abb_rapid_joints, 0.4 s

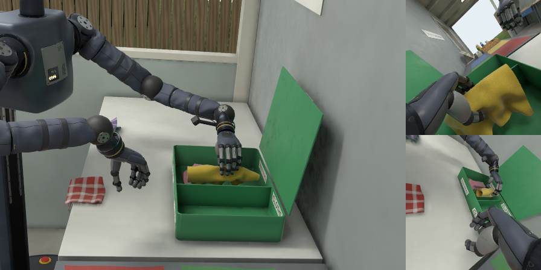R joints 58 67 -71 118 86 -50 -20, 448 -204 153, 0 0 -100, 45 90 0, 31, tips 15 24 124, 21 70 125, 4 69 125, -13 71 122, -27 72 109. L joints 49 22 -43 55 105 -56 -74, 660 82 102, 16 -44 -89, -30 83 -46, 49, tips 18 -8 124, 21 -72 125, 3 -71 125, -13 -70 122, -28 -68 109. Torso joints 746. Base. Camera 920 -1325 832, -21 89 -39, 96 26 8
T_ROB_R: MoveAbsJ [57.6,67.5,-70.6,117.6,85.9,-50.4,-19.5], vmax, fine, tool0;
T_ROB_R: g_MoveTo 30.8;
T_ROB_R: Set_thumb [15.1,24.0,124.1];
T_ROB_R: Set_index [21.0,70.2,125.5];
T_ROB_R: Set_middle [4.2,69.4,125.1];
T_ROB_R: Set_ring [-12.9,70.8,122.0];
T_ROB_R: Set_little [-27.5,72.3,109.5];
T_ROB_L: MoveAbsJ [48.8,22.5,-43.1,55.3,104.7,-55.7,-74.0], vmax, fine, tool0;
T_ROB_L: g_MoveTo 48.5;
T_ROB_L: Set_thumb [17.7,-8.2,124.3];
T_ROB_L: Set_index [20.9,-72.3,125.3];
T_ROB_L: Set_middle [3.4,-71.2,125.3];
T_ROB_L: Set_ring [-12.7,-69.7,121.9];
T_ROB_L: Set_little [-27.9,-67.6,109.2];
Set_torso [746.0];
Set_base [0.0,0.0,0.0];

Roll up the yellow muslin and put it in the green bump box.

T_ROB_R: g_MoveTo 30.7;
T_ROB_R: Set_thumb [15.2,24.6,124.1];
T_ROB_R: Set_index [20.6,69.6,125.1];
T_ROB_R: Set_middle [4.3,69.1,125.1];
T_ROB_R: Set_ring [-12.9,70.9,122.0];
T_ROB_R: Set_little [-27.5,72.1,109.5];
T_ROB_L: MoveAbsJ [45.6,20.4,-37.9,51.2,110.1,-56.9,-84.0], vmax, fine, tool0;
T_ROB_L: g_MoveTo 33.6;
T_ROB_L: Set_thumb [16.7,-33.8,120.9];
T_ROB_L: Set_index [20.3,-59.3,122.3];
T_ROB_L: Set_middle [4.0,-63.5,123.3];
T_ROB_L: Set_ring [-12.0,-66.1,121.3];
T_ROB_L: Set_little [-27.7,-67.0,109.1];
